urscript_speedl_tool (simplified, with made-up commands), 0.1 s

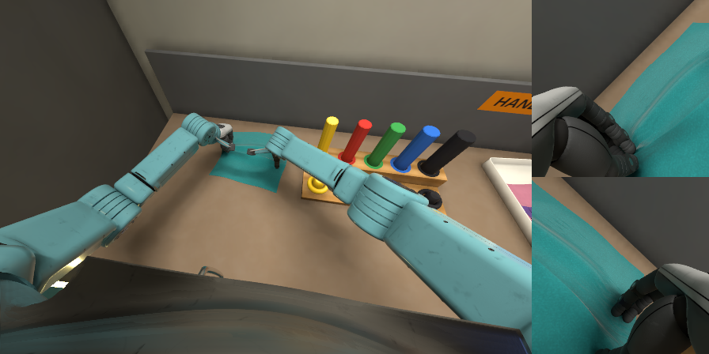R 46 596 458, -1 100 -3, 20 3 98, 43, tips 15 19 125, 21 74 126, 4 79 126. L -140 580 501, 1 100 2, -20 2 -98, 0, tips 16 -38 123, 20 -53 125, 4 -54 124. Base. Head 9 57. Camera 1413, 0 84 54, 100 0 0

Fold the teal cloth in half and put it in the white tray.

right: speedl(in_tool([-0.001, -0.013, 0.000, 0.00, 0.00, 0.00]), a=5)
right: rq_move(153)
right: set_thumb([-0.010, -0.031, 0.010])
right: set_index([0.000, 0.012, 0.010])
right: set_middle([0.000, -0.002, 0.011])
left: speedl(in_tool([0.000, 0.000, 0.000, 0.00, 0.00, 0.00]), a=5)
left: rq_move(255)
left: set_thumb([0.000, 0.000, 0.000])
left: set_index([0.000, 0.000, 0.000])
left: set_middle([0.000, 0.000, 0.000])
set_base([0.000, 0.000, 0.00])
set_head([0.00, 0.00])
